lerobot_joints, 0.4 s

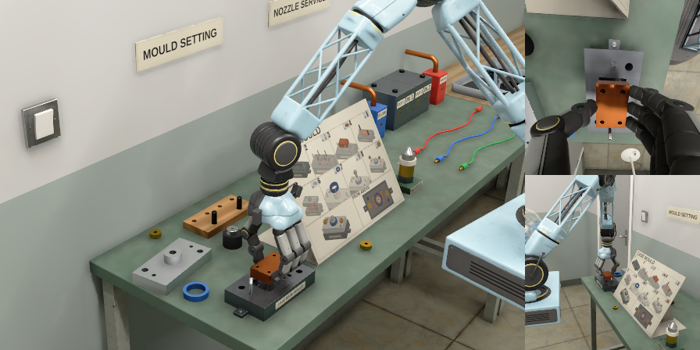R joints -17 38 39 113 -35 42 -113, 466 441 84, 0 0 -100, -99 -17 1, 48, tips 0 -37 176, 30 34 178, 0 34 178, -30 33 178. Torso joints 528. Base. Camera -574 1440 1023, 66 -61 -45, -67 -74 2
{"j1.pos": -16.7, "j2.pos": 37.8, "j3.pos": 39.2, "j4.pos": 113.0, "j5.pos": -35.2, "j6.pos": 41.8, "j7.pos": -112.6, "grip.pos": 31, "thumb_x.pos": 0.0, "thumb_y.pos": -37.3, "thumb_z.pos": 175.5, "index_x.pos": 30.3, "index_y.pos": 33.6, "index_z.pos": 178.1, "middle_x.pos": 0.0, "middle_y.pos": 33.6, "middle_z.pos": 177.8, "ring_x.pos": -30.3, "ring_y.pos": 33.5, "ring_z.pos": 177.8, "t1.pos": 528.0, "forward.pos": 0.0, "left.pos": 0.0, "turn_left.pos": 0.0}

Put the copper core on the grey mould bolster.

{"j1.pos": -17.0, "j2.pos": 38.3, "j3.pos": 38.6, "j4.pos": 113.1, "j5.pos": -35.8, "j6.pos": 41.1, "j7.pos": -112.1, "grip.pos": 21, "thumb_x.pos": 0.0, "thumb_y.pos": -10.6, "thumb_z.pos": 166.7, "index_x.pos": 30.3, "index_y.pos": 17.9, "index_z.pos": 174.2, "middle_x.pos": 0.0, "middle_y.pos": 19.0, "middle_z.pos": 173.9, "ring_x.pos": -30.3, "ring_y.pos": 17.8, "ring_z.pos": 173.8, "t1.pos": 528.2, "forward.pos": 0.1, "left.pos": 0.0, "turn_left.pos": 0.0}
